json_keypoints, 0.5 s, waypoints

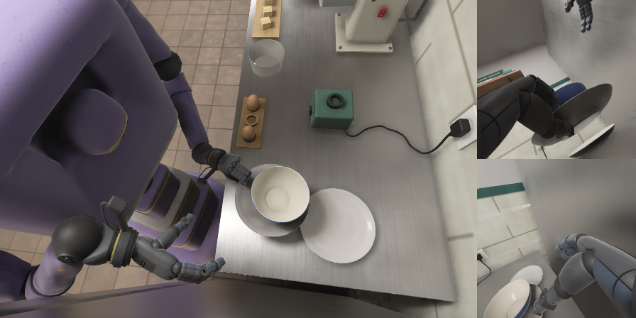R 413 -114 1184, 48 65 -59, 83 -56 5, 83, tips 17 -11 104, 26 92 107, 7 92 107. L 431 80 990, 95 -20 -25, -24 4 -97, 1, tips 19 -9 107, 26 -25 81, 7 -25 81. Camera 539 -118 1681, -22 34 -92, 93 36 -10
{"right": {"points": [355.3, -191.3, 1255.7, 370.2, -84.7, 1181.9, 454.9, -142.3, 1187.0], "thumb": [16.7, -10.8, 104.2], "index": [26.3, 91.7, 106.6], "middle": [7.2, 91.7, 106.6]}, "left": {"points": [316.9, 104.1, 1019.8, 428.2, 80.6, 980.2, 433.2, 79.6, 1000.4], "thumb": [19.1, -8.7, 107.2], "index": [26.3, -25.1, 80.7], "middle": [7.2, -25.1, 80.7]}}

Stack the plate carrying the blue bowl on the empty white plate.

{"right": {"points": [355.0, -191.4, 1255.6, 369.9, -84.8, 1181.9, 454.7, -142.4, 1187.0]}, "left": {"points": [415.8, 108.1, 1028.3, 526.3, 91.2, 983.7, 532.1, 90.5, 1002.8], "thumb": [22.4, -42.1, 101.0], "index": [26.3, -20.7, 73.6], "middle": [7.2, -19.3, 70.7]}}
